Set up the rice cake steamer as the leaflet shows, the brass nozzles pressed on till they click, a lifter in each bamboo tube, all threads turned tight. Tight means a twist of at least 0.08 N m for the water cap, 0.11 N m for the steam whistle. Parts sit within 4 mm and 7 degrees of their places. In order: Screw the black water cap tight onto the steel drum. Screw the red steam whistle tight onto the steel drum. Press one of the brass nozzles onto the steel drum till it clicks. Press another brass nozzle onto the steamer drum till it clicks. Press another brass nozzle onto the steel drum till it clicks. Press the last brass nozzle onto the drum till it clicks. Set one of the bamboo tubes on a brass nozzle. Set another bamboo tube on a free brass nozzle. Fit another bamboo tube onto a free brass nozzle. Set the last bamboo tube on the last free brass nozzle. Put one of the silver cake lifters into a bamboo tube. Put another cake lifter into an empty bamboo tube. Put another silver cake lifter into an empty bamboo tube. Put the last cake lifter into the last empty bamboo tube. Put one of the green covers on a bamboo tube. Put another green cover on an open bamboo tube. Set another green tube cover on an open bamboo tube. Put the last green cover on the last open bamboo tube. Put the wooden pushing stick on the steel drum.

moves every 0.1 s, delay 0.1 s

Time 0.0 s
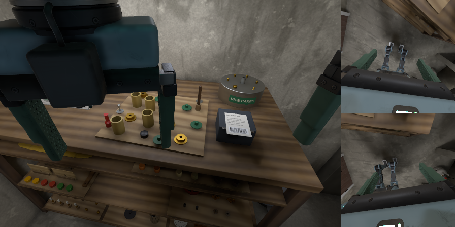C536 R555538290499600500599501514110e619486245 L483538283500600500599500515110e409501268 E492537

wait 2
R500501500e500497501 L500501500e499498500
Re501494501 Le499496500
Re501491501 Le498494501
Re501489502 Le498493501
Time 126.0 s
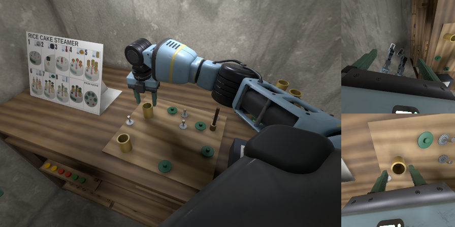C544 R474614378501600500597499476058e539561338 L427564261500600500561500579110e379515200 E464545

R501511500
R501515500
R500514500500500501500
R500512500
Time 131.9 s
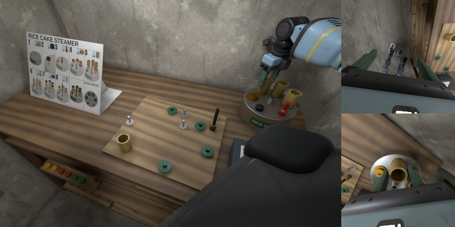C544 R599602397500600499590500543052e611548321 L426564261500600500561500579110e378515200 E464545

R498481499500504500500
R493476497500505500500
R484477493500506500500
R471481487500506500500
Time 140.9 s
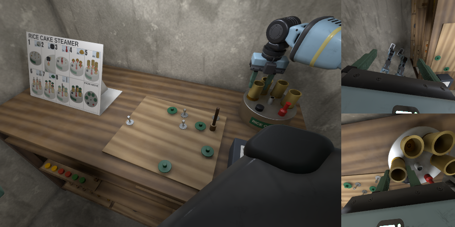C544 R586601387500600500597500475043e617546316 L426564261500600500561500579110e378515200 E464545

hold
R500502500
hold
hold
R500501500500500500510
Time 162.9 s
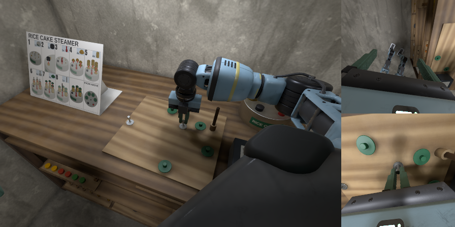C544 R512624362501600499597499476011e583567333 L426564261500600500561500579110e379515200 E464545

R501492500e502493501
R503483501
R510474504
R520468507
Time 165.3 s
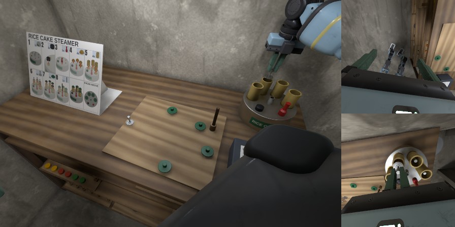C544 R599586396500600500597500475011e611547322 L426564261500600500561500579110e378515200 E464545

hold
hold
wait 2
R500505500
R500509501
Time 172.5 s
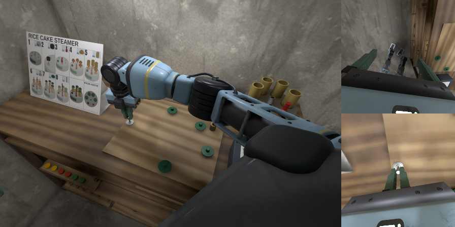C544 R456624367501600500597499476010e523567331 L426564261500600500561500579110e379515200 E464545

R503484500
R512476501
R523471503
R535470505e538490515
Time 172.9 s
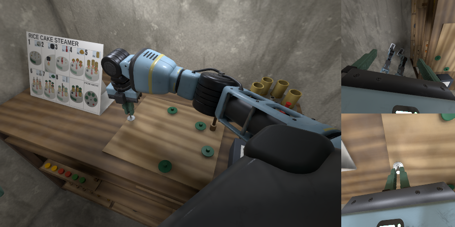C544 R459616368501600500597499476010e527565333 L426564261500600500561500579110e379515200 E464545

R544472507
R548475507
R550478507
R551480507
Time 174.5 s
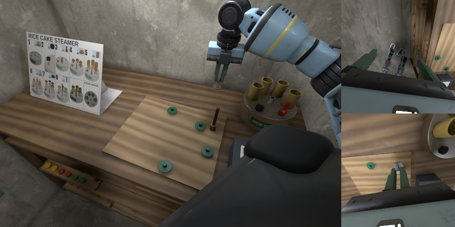C544 R546586381501600499597499476010e598552330 L426564261500600500561500579110e378515200 E464545

R554495508
R554497508
R553499508
R547502507
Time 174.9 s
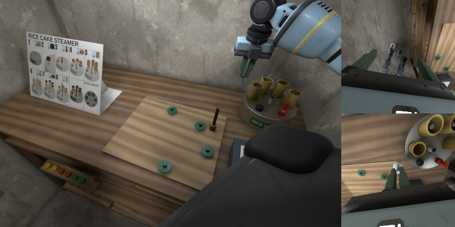C544 R572585385500600499597499476010e611547321 L426564261500600500561500579110e378515200 E464545

R539503506
R528504504
R518504503
R509502502
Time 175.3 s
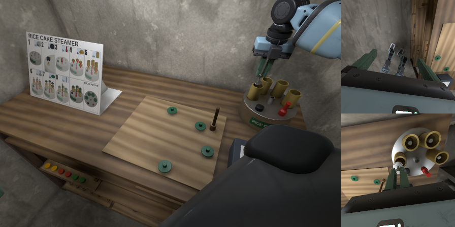C544 R584586386500600499597499476010e615545318 L426564261500600500561500579110e378515200 E464545

hold
R500500500
hold
R500501500
R500505500
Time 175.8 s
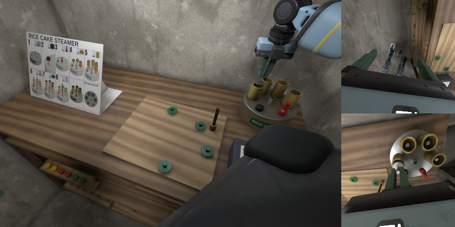C544 R586586387501600499597499476010e615545317 L426564261500600500561500579110e379515200 E464545

R500509501500501501500
R500510501
R500510500
R499512500
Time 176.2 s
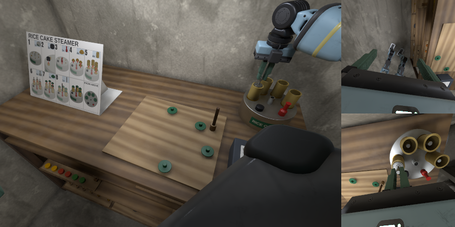C544 R586590387500600499597500475010e616545317 L426564261500600500561500579110e378515200 E464545

R499514500
R500513500
R500511500
hold
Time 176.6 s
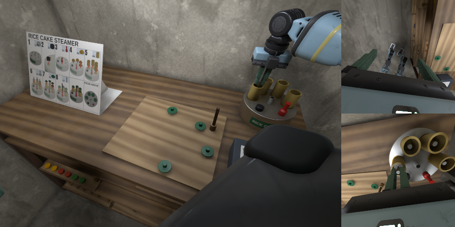C544 R586595387500600500597500475010e616546316 L426564261500600500561500579110e379515200 E464545

hold
R500500500
R500500500
R500500500500500500512
hold
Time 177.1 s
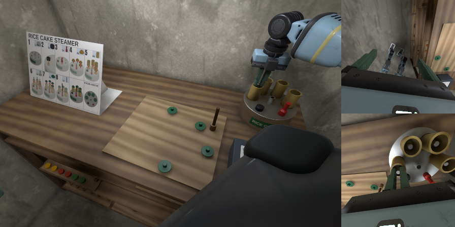C544 R586596387500600500597500475010e616546316 L426564261500600500561500579110e379515200 E464545

hold
hold
R500499500500499500500
R500493500500497500500
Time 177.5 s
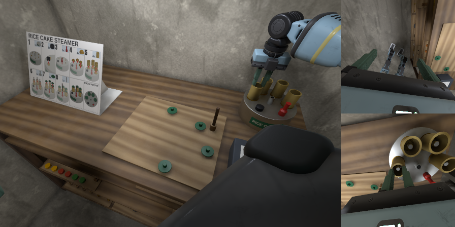C544 R586596387500600500597500475022e616546316 L426564261500600500561500579110e379515200 E464545

R499486499500495500500
R493481497500491500500
R485479493500488499508
R474480488500487499500
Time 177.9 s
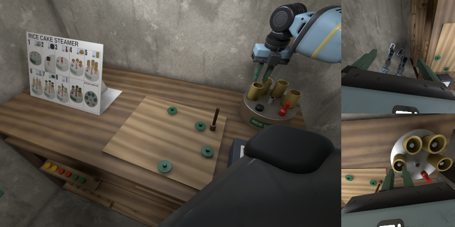C544 R584590386500600500599500485022e616545317 L426564261500600500561500579110e378515200 E464545

R464483484500487500500
R457488481500488500500
R455492479500488500500e491501509
R453496479499487500500e489501510
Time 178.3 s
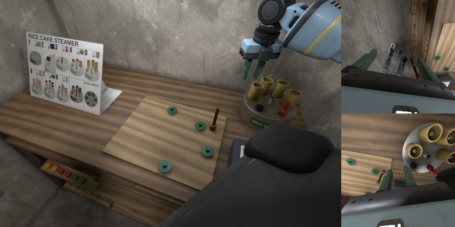C544 R568583379501600500600499504030e614546319 L426564261500600500561500579110e378515200 E464545

R453500479499487500500
R454506479499487500500
R455511480500487500500
R459519482500487501500
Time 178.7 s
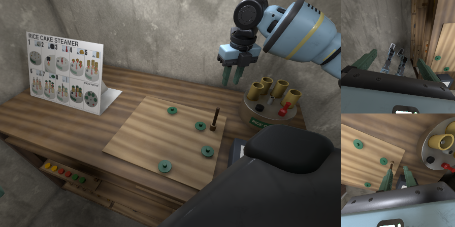C544 R548584370501600500597499524030e608548324 L426564261500600500561500579110e379515200 E464545

R464527484500487501500
R472536487499487500500
R478543490499488500500
R485548493500488500500
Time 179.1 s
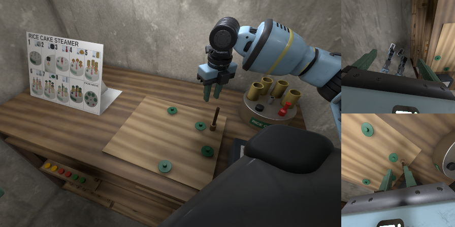C544 R533600363501600499590499544030e600555328 L426564261500600500561500579110e379515200 E464545

R490548495500487500500
R494543498500487500500
R497536499500488501500
R499526500500490501500
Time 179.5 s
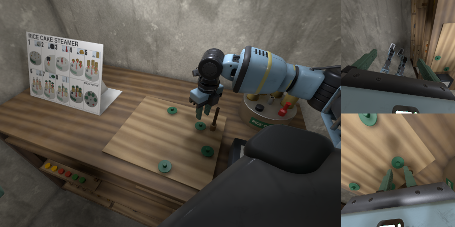C544 R529619361501600499580500560030e598561328 L426564261500600500561500579110e379515200 E464545

R500517500500493500500
R500508500500496500500
hold
hold
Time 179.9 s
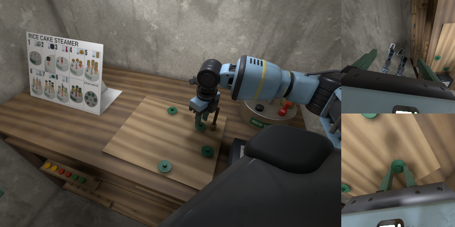C544 R529623361501600499575500566030e598562328 L426564261500600500561500579110e378515200 E464545

hold
R500503500
R500507500501500500500
R500510500e500499500
R500510500
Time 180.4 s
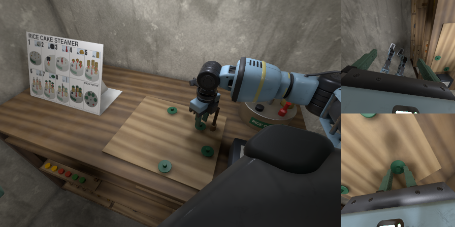C544 R529626361501600500575499566030e598562328 L426564261500600500561500579110e378515200 E464545

R500508501
R499506500
R500503500
R500501500
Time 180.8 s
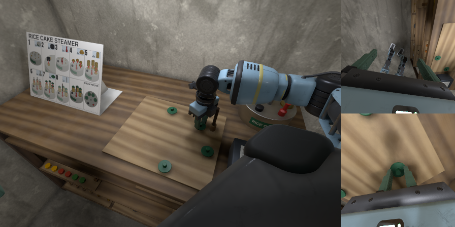C544 R529629362501600500576499566030e598563328 L426564261500600500561500579110e378515200 E464545

hold
R500499500500500500479
hold
hold
hold
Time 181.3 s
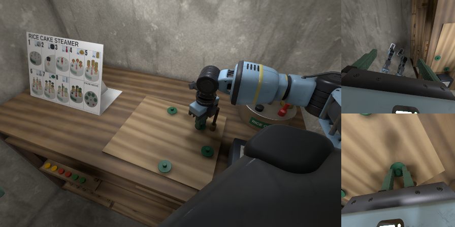C544 R529629362501600500576499566013e598563328 L426564261500600500561500579110e378515200 E464545

R500499500
R500492500500503500500
R500483500500505500496
R500471500500508501500
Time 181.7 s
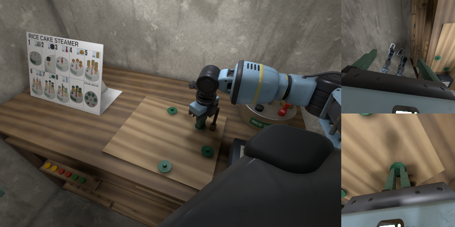C544 R529627362501600500577499564013e598563328 L426564261500600500561500579110e378515200 E464545

R500461500500510500500
R502452501500512500500
R506450502500512500500
R515452505500511500500
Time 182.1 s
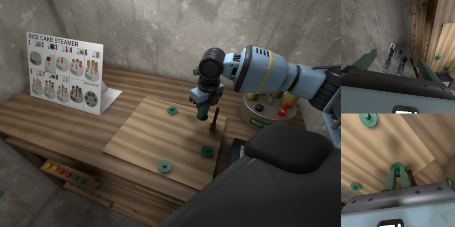C544 R530611362500600500585499553012e599558328 L426564261500600500561500579110e378515200 E464545

R525457508499511500500
R535465512499512500500
R542472515500512500500
R547480517500512500500
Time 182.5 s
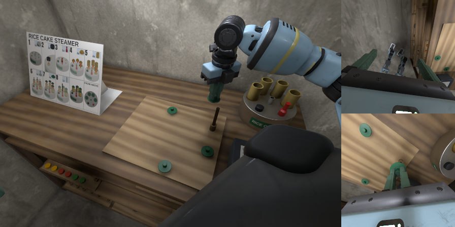C544 R542591366500600500594500535012e607550324 L426564261500600500561500579110e378515200 E464545

R550486518500512499500
R551492518500511499500
R551496518500511500500
R552499518500512500500
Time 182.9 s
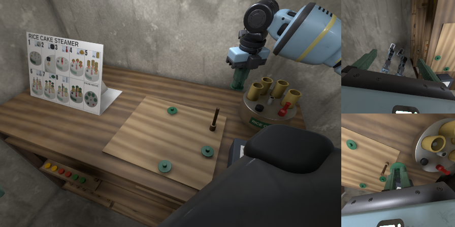C544 R561586373500600500598500520012e614546319 L426564261500600500561500579110e378515200 E464545

R552501519501512500500
R551503519501511500500
R551505518500511499500
R551506518500512499500
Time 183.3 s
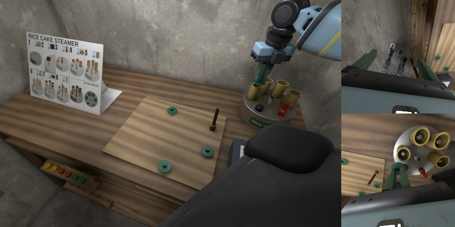C544 R583586381500600500600500503012e619543313 L426564261500600500561500579110e378515200 E464545

R550507518500512499500
R545508516500511500500
R537508514501511500500
R527506511501509499500
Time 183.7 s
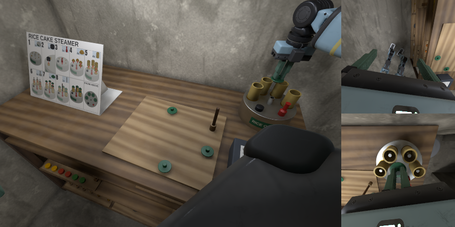C544 R604589388500600499599500485012e619543313 L426564261500600500561500579110e378515200 E464545

R517504507500507499500
R508502503
hold
hold
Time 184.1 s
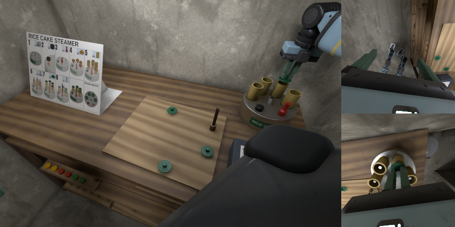C544 R613591391500600499597499475012e618544315 L426564261500600500561500579110e378515200 E464545

hold
R499503500
R500507500
R500508500
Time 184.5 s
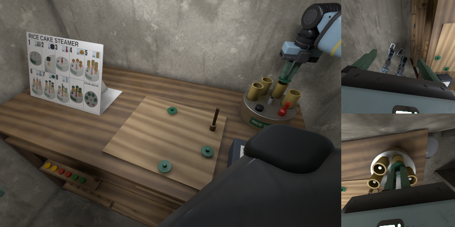C544 R613593391501600499597499475012e618544315 L426564261500600500561500579110e378515200 E464545

R500507500
R500506500
R500505500
hold
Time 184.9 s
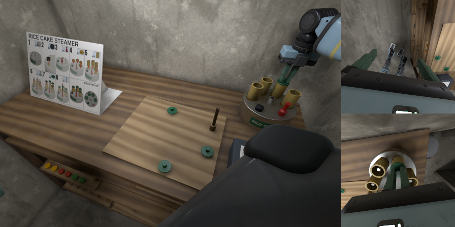C544 R613595391501600499597499475012e618544315 L426564261500600500561500579110e378515200 E464545

R500501500
hold
hold
R500500500500500500512
hold
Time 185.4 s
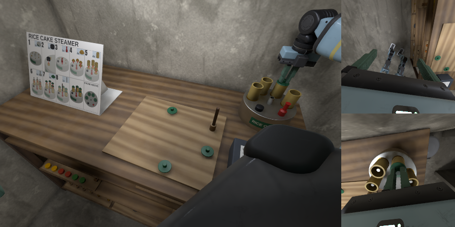C544 R613596391501600499597499475020e618544315 L426564261500600500561500579110e378515200 E464545

hold
hold
R500496500
R500489500
R496483497500501500500
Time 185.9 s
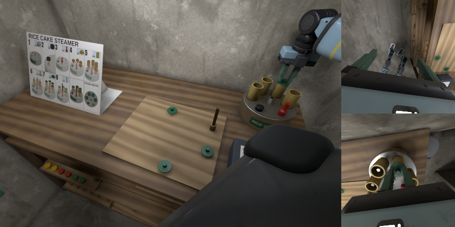C544 R613595391501600499597499475024e618544315 L426564261500600500561500579110e378515200 E464545

R491480493500502500500
R485483488500502500500
R479491484500502500500
R475498481500502500506
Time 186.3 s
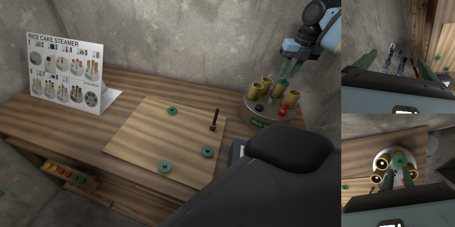C544 R609587389501600500596499473024e620542313 L426564261500600500561500579110e378515200 E464545

R473500480
R471500478500501501500
R468500477500501501500
R467501476499501500500
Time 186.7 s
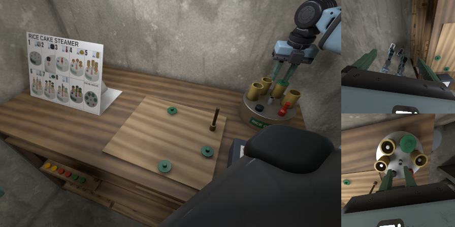C544 R598587380501600500596499471030e624538307 L426564261500600500561500579110e378515200 E464545

R467502475499502500500
R464502474
R461503471500502501500
R457504469
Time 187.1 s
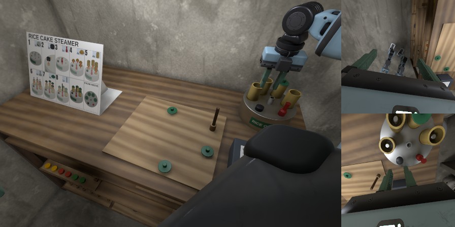C544 R583587369501600500595499469030e625536305 L426564261500600500561500579110e378515200 E464545

R456506468500502500500
R457508468
R458510468499502500500
R458512469499502501500
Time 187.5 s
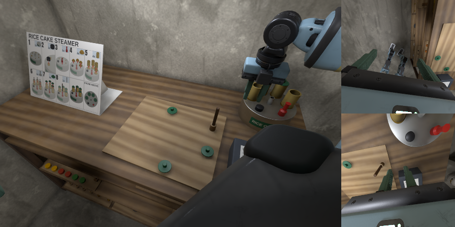C544 R564590355501600500594499466030e624537307 L426564261500600500561500579110e378515200 E464545

R458515470500502501500
R460520471500502501500
R462525472500502500500
R466532475499502500500e479522520
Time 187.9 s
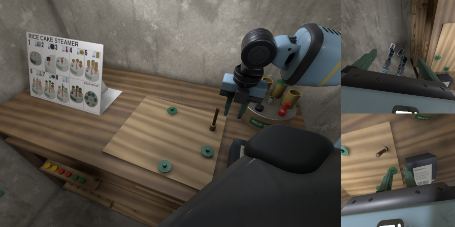C544 R544598341501600500593499463030e616548317 L426564261500600500561500579110e378515200 E464545

R471539479
R478540485500502501500
R486539490
R493533495500502500500
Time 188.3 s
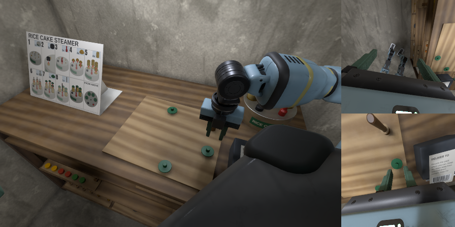C544 R534612333501600500592499461030e610554321 L427564261500600500561500579110e379515200 E464545

R497523498
R499513499
R500505500
hold
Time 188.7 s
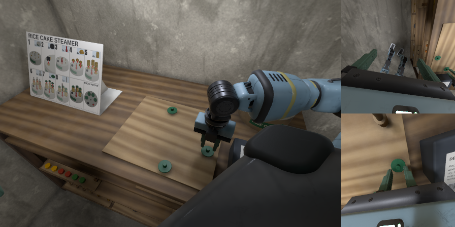C544 R532623331501600500591499460030e608559322 L426564261500600500561500579110e379515200 E464545

hold
R501504501
R501507501500501500500
R500510501
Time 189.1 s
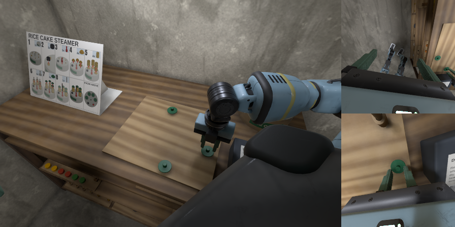C544 R532624332501600500591499459030e608559322 L426564261500600500561500579110e379515200 E464545

R500510501
R500509500
R500506500
hold
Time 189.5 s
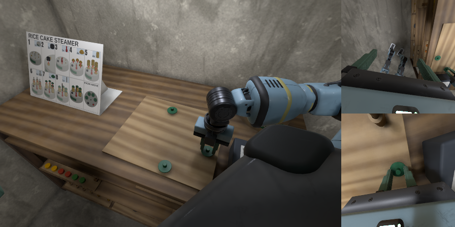C544 R532628332501600500591499459030e607561322 L426564261500600500561500579110e379515200 E464545

hold
R500500500500500501479
hold
hold
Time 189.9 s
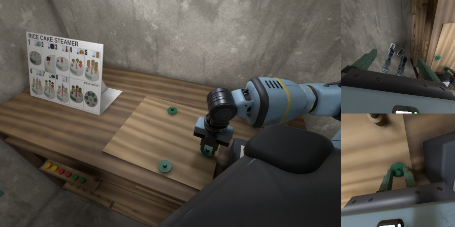C544 R532628332500600500591500459015e608560322 L426564261500600500561500579110e379515200 E464545

hold
R500499500
R500492500500499499500
R500484500500499500496
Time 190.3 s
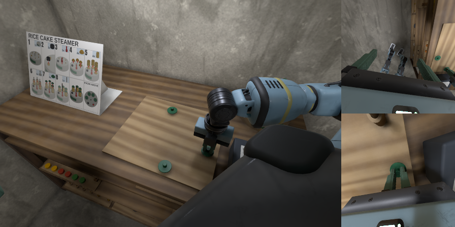C544 R532628332500600500591499459013e608560322 L426564261500600500561500579110e379515200 E464545

R501473501500498500500
R505464502
R512457506500498500500
R520456510500498500500
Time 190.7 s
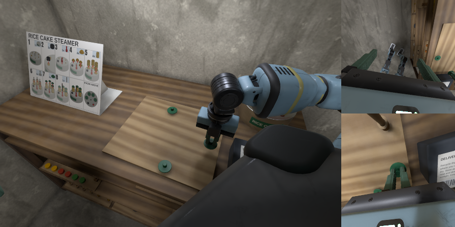C544 R534615332500600500592500461013e609556322 L426564261500600500561500579110e379515200 E464545

R529460514500498500500
R536467518500498500500
R540473521500498500500
R543478522500498499500
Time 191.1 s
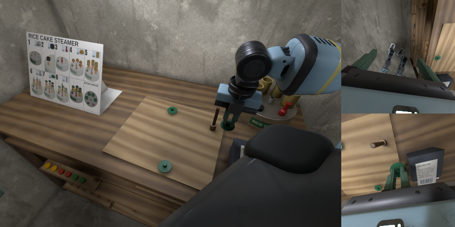C544 R547599339500600500593500464013e618545314 L426564261500600500561500579110e379515200 E464545

R545483523500498499500
R546486523500498500500
R546489524500498500500e512484478
R547492524500498500500e509490482
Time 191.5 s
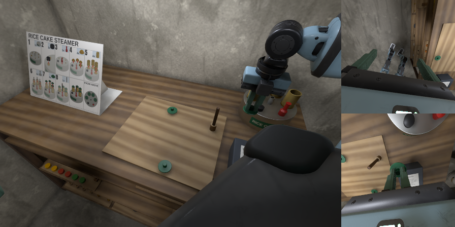C544 R569591351500600500594500467013e628533301 L426564261500600500561500579110e378515200 E464545

R547494524500498500500
R547496524500498499500
R548498525500498499500
R547499525500498500500
